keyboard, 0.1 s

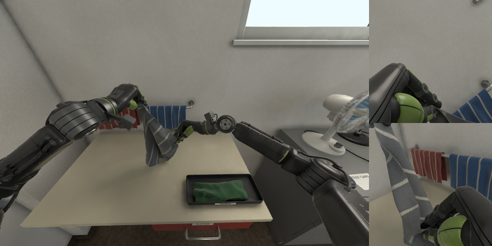R -38 364 399, -69 66 -30, -53 -17 83, 0, tips 12 43 125, 21 52 126, 4 53 126, -13 47 122, -27 49 109. L -155 203 419, 20 68 70, -18 73 -66, 0, tips 12 -43 124, 22 -48 125, 2 -48 125, -13 -47 122, -28 -49 109. Base. Head 0 34. Camera 1380, 0 57 82, 100 0 0

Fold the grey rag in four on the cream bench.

R> d6 r4 i2 l1 L> f1 s2
